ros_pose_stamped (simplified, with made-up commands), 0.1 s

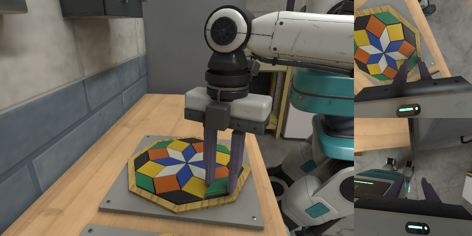R 180 -180 280, 0 0 -100, 0 -100 0, 60. L 262 529 42, 0 0 -100, -99 14 0, 32. Base. Camera 198 865 310, 38 -84 -39, -92 -40 -2
right_pose: {position: {x: 0.1796, y: -0.1802, z: 0.2803}, orientation: {x: -1.000, y: 0.000, z: 0.000, w: 0.000}}
right_gripper: {position: 0.0600}
left_pose: {position: {x: 0.2620, y: 0.5285, z: 0.0415}, orientation: {x: -0.655, y: 0.755, z: 0.002, w: 0.000}}
left_gripper: {position: 0.0317}
base: {forward: 0.0000, left: 0.0000, turn_left: 0.000}

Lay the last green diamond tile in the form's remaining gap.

left_pose: {position: {x: 0.2620, y: 0.5285, z: 0.0355}, orientation: {x: -0.656, y: 0.755, z: 0.002, w: 0.000}}
left_gripper: {position: 0.0297}
base: {forward: 0.0000, left: 0.0001, turn_left: 0.000}
